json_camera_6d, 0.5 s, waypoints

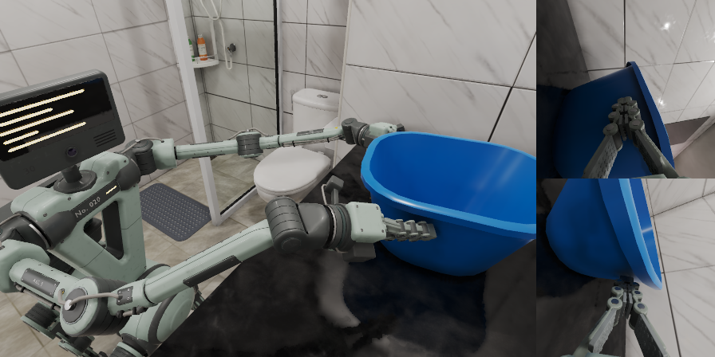R 253 88 496, 94 10 33, 34 -44 -83, 0. L 367 -55 690, 50 34 -79, 0 -92 -39, 0. Camera 1436, -4 -81 -58
{"right": {"position": [0.253, 0.088, 0.496], "rotation": [-0.060, -0.892, 0.447, 0.340, -0.439, -0.832], "gripper": 0.000}, "left": {"position": [0.367, -0.055, 0.690], "rotation": [0.863, -0.201, 0.463, -0.003, -0.919, -0.394], "gripper": 0.000}}

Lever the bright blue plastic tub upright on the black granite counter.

{"right": {"position": [0.231, 0.096, 0.480], "rotation": [-0.077, -0.896, 0.438, 0.349, -0.435, -0.830], "gripper": 0.015}, "left": {"position": [0.371, -0.070, 0.708], "rotation": [0.875, -0.194, 0.443, 0.001, -0.915, -0.403], "gripper": 0.015}}
